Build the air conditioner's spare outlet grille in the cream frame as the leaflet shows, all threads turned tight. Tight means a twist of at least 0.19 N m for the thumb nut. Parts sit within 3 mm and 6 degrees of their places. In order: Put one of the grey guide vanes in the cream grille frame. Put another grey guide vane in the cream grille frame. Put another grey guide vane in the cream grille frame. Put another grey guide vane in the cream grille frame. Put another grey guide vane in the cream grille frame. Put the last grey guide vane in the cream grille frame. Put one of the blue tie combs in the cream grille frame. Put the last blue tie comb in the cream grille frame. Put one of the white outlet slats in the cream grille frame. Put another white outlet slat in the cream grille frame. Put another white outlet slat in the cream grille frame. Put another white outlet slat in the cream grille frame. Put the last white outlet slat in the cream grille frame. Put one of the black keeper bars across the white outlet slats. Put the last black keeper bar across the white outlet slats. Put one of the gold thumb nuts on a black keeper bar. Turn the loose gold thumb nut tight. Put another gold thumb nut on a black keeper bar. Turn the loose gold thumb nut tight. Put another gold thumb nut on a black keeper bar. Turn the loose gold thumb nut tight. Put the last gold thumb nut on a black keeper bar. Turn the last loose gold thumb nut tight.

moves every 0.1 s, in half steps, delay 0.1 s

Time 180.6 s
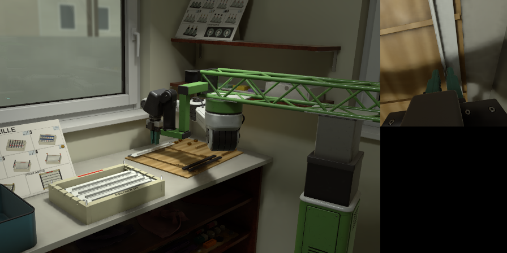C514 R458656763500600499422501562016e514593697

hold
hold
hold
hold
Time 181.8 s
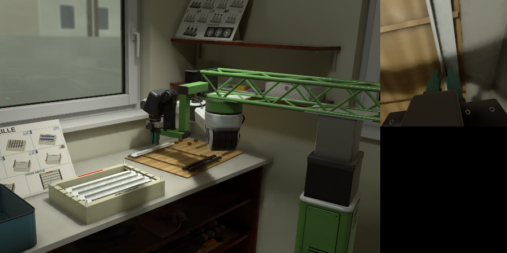C514 R457658764500600500422500562016e512594697

R501532498
R500518500
hold
hold
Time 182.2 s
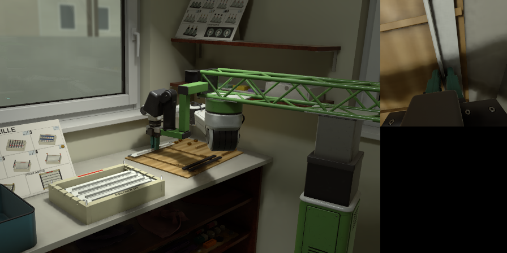C514 R457664764500600500422500562016e512598697

R501498498500500500484
hold
hold
hold
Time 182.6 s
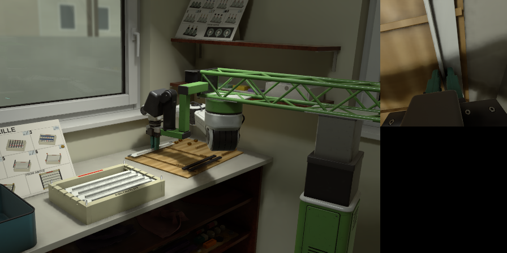C514 R458664764500600500422500562016e512598697

hold
hold
hold
hold
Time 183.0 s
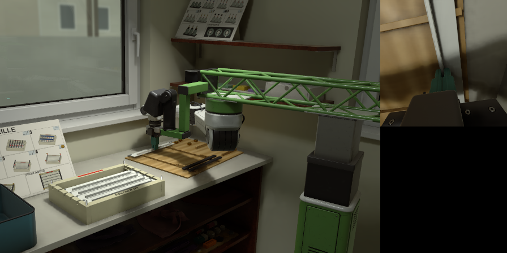C514 R458664764500600500422500562004e512598697

hold
hold
R500482500
R498462493
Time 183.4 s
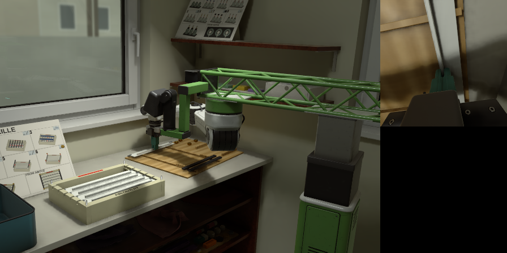C514 R458664764500600500422500562004e512598697

R490448471e525458504
R479448445500502500500
R468458421
R462472403497502500500
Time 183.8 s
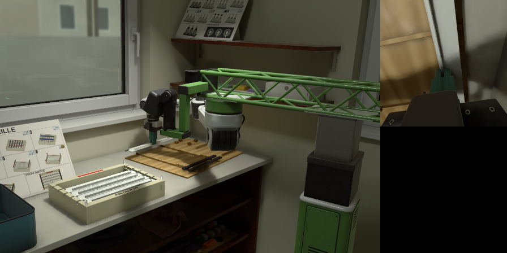C514 R454653756500600501422500563004e517591698

R460482396497502500500e528474500
R460484396e518468496
R458484395499502502500e507474498
R458484395e500480497
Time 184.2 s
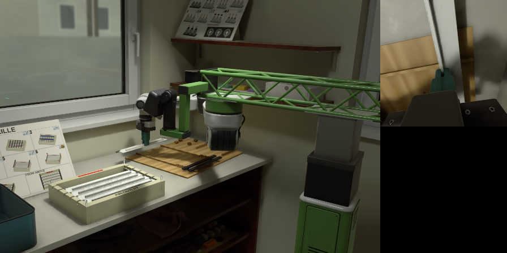C514 R446650734500600500423500564004e523585698

R458484398499502502500e494478495
R458484398497502500500e484480495
R458484398497502500500e479482494
R458482398499502502500e472482493
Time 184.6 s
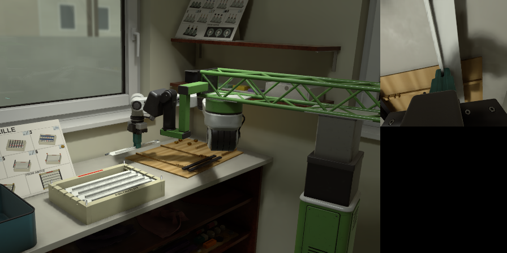C514 R439647715500600500424500565004e522580697

R460482396499502502500e469480491
R460482396e465480490
R460482396500502500500e456482488
R458484398500504500500e453484486
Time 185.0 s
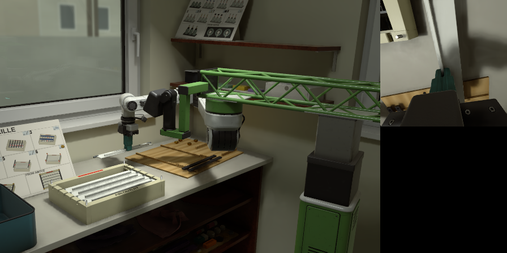C514 R429643691499600499425500566004e516576695

R458484398e450484483
R461484398497502500500e447484481
R462484396497502500500e443486478
R462488396499502502500e441486474
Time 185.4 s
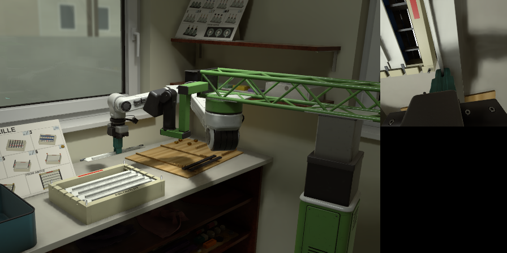C514 R421640669499600499426500568004e505572692

R462490396499502502500e438488472
R464492395499502502500e438490469
R466496394500504500500e435496466
R470504397500504500500e435500463
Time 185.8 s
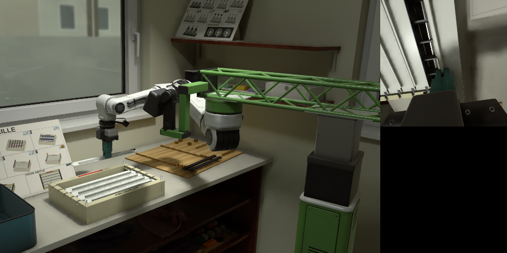C514 R414638650498600498427500569004e493570686

R473518405e439506464
R478530419499502502500e446512468
R485536445
R493534474
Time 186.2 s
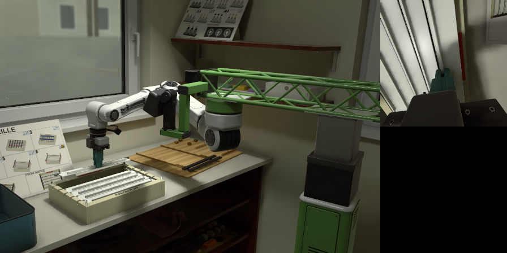C514 R407643628498600498429500570004e480571678

R498520493
R500506500
hold
hold
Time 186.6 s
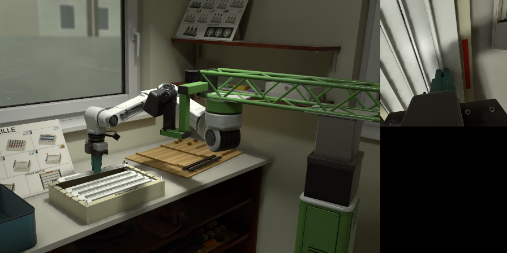C514 R407646626498600498429500570004e477573677

hold
hold
R502504501
R502512501
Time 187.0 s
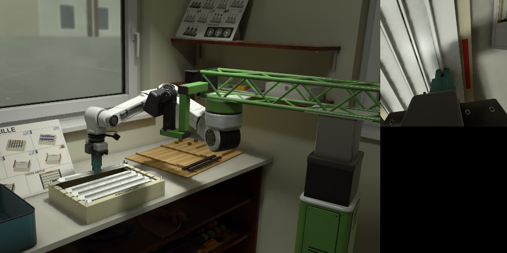C514 R407647626498600498429500570004e477574677

R503514502499500502500
R503512502
R503510502
R502512501500500500500
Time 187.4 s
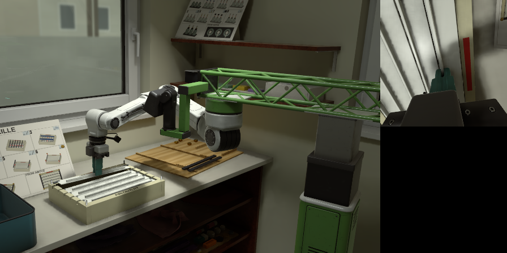C514 R408649627498600498429500571004e477575678

R502510501501500498500
R500508500502500497500
R498508499504500495500
R498508499
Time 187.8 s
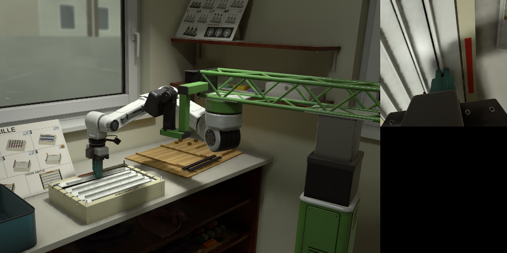C514 R408652627499600499429500571004e477576678

R498506499504500498500
hold
hold
R500498500500500500500
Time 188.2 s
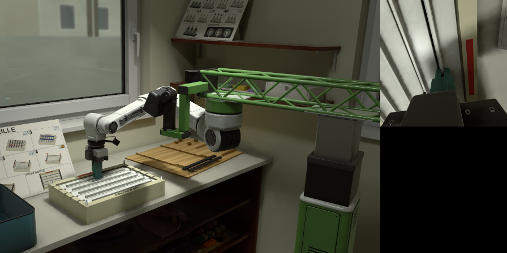C514 R407653627500600501429500571004e475577677

R500500500500500500512
hold
hold
hold
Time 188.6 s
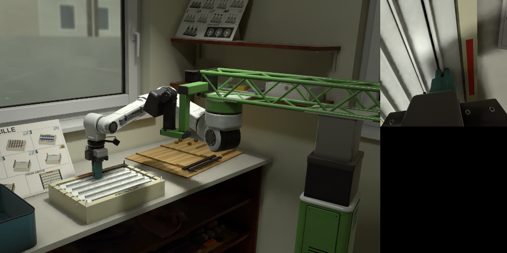C514 R407653627500600500429500571004e475577677

hold
hold
hold
hold
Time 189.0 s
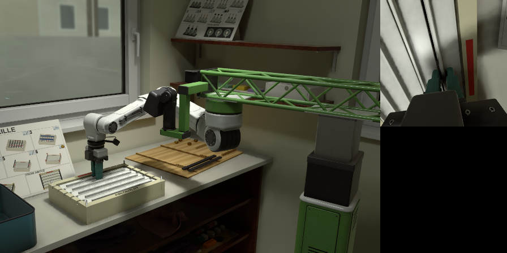C514 R407653627500600501429500571016e475577677

hold
R502498501
hold
hold
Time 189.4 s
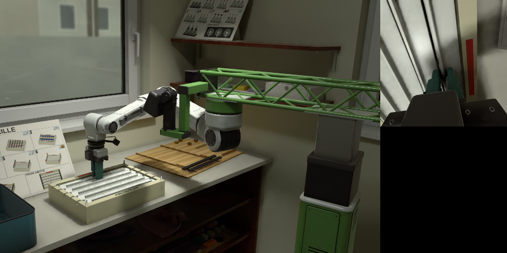C514 R408653627500600501429500571016e475577677

R501500498
hold
hold
R500482500e502484497
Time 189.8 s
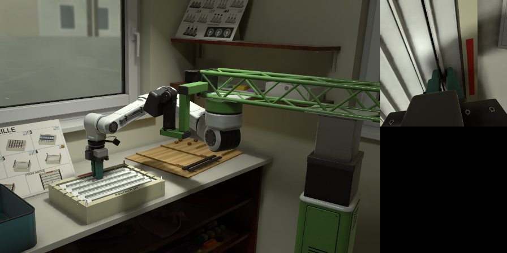C514 R408653627500600501429500571016e475577677

R503464502e508476499
R514454514500498500500e524470509
R532458530500496500511e541472520
R554468551500494500500e565478537
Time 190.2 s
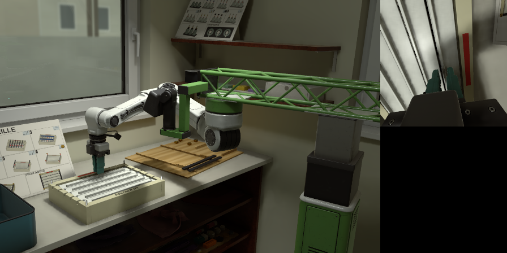C514 R410646629500600500429500570016e477573677

R569484567500494500500e584484546
R578498575498494499500e591492546
R581504575498492499500e598496544
R584506571500492500500e600498538
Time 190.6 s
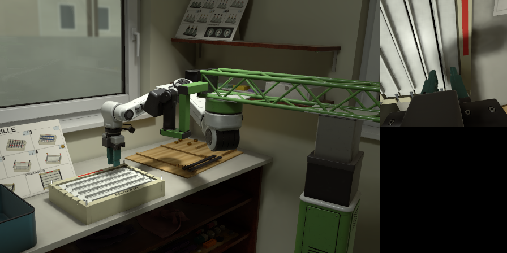C514 R424643643500600500425500567027e494569686

R585508570500494500500e602502532
R586510568501496498500e604502526
R587508567501496498500e605502519
R589508565500496500500e608502512
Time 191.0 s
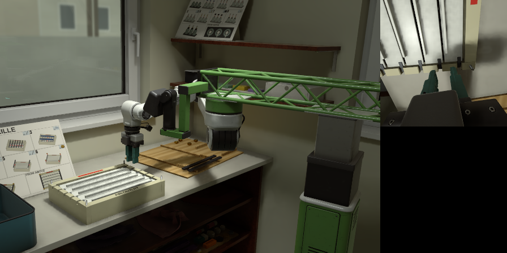C514 R442645658500600500423500563027e516569693

R589510565498496499500e610504506
R589510565e608506499
R588508562501496498500e607508493
R588508562e605508486
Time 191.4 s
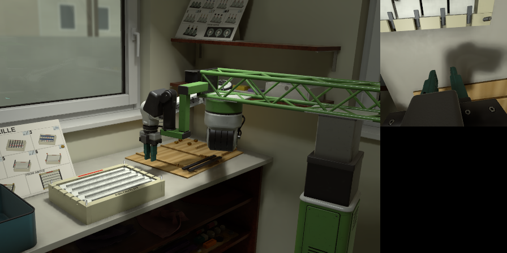C514 R461647672500600500421500561027e539570695

R590510564500496500500e604506478
R590510564
R591510562500498500500
R590510561
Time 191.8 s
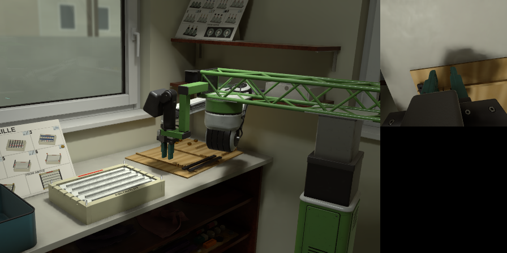C514 R478649683500600500420500560027e561572691

R591510562501498498500e581508462
R591510562e576502458
R591510562e569506458
R590510561e564512459
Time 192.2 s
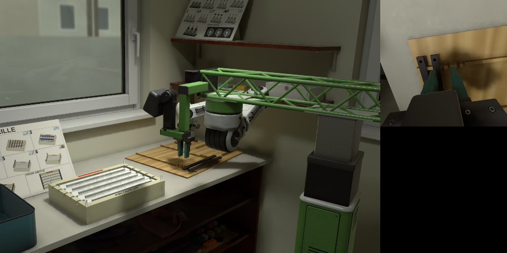C514 R499651698500600500419500559027e580574683

R590510561e557514461
R592510561500502500500e551512461
R591512559500504500500e543512465
R587514554500506500500e539514467
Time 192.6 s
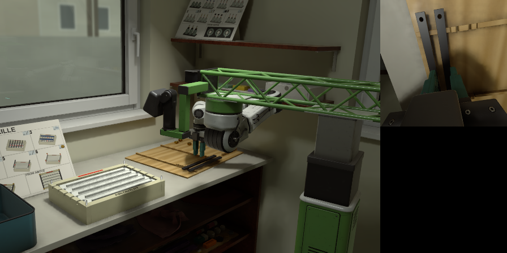C514 R518654711500600500419500559027e592577674

R578514549501506498500e531514474
R560512537501504498500e518510484
R537510524
R518506512500502500500
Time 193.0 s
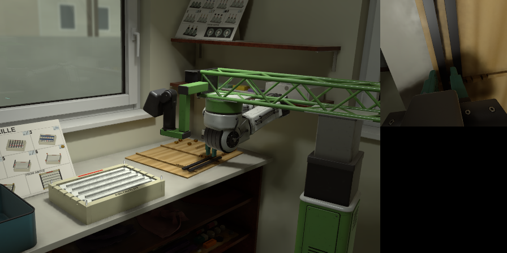C514 R533657720500600500421500562027e599580669

hold
R500500500
hold
hold
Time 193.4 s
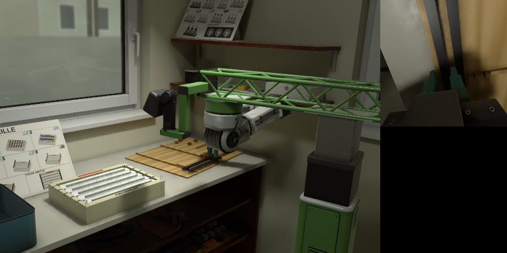C514 R534657721500600500422500562027e599581668

hold
R500516500
R500532500
R498536499
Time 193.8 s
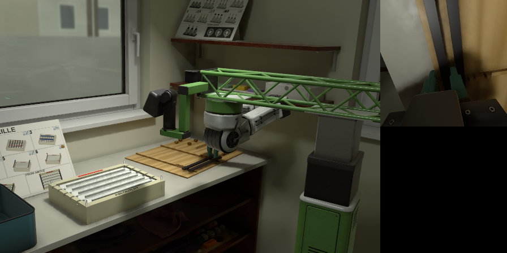C514 R534660721500600500422500562027e599581668

R498530499
R500518500
hold
R501500498
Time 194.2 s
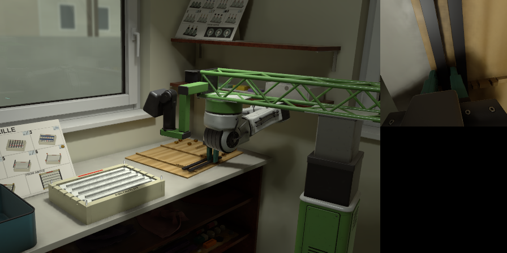C514 R534665722500600500422500562027e600586669

R500500497500500500473
hold
hold
hold
